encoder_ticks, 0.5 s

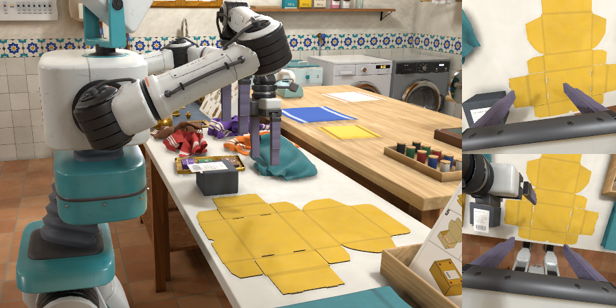R joints 112 8 -84 92 -67 98 -93, 372 31 286, 0 0 -100, 0 -100 0, 128. L joints 99 35 -96 91 -78 83 -123, 495 134 154, -2 -13 -99, 4 -99 13, 128. Torso joints 350. Base. Camera 0 -1149 578, 28 91 -29, 96 -29 1
3326,2137,1095,3089,1281,3165,985,128,3171,2449,958,3081,1165,2998,650,128,350,0,0,2048

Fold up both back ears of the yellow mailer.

3327,2137,1095,3089,1282,3165,985,128,3185,2428,941,3073,1144,3014,643,128,350,0,0,2048
